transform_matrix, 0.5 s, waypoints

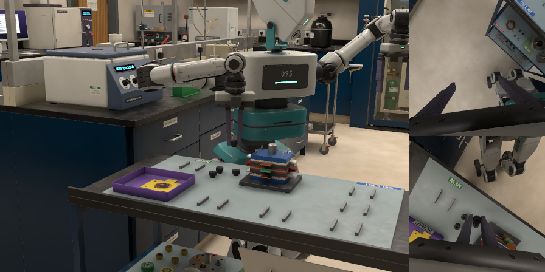R 329 -310 110, 1 0 -100, 39 92 0, 23. L 336 355 256, 0 0 -100, 0 -100 0, 128. Base. Camera 1742 -1033 521, -89 39 -24, 40 92 1
right matrix: -0.923 0.385 0.008 0.329 0.385 0.923 0.000 -0.310 -0.007 0.003 -1.000 0.110; gripper: 0.023
left matrix: 1.000 0.000 0.001 0.336 0.000 -1.000 0.001 0.355 0.001 -0.001 -1.000 0.256; gripper: 0.128
base: 0.000 0.000 0.000

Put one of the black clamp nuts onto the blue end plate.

right matrix: -0.908 -0.420 0.001 0.420 -0.420 0.908 0.003 -0.276 -0.003 0.002 -1.000 0.157; gripper: 0.014
left matrix: 1.000 0.000 0.001 0.336 0.000 -1.000 0.000 0.355 0.001 0.000 -1.000 0.256
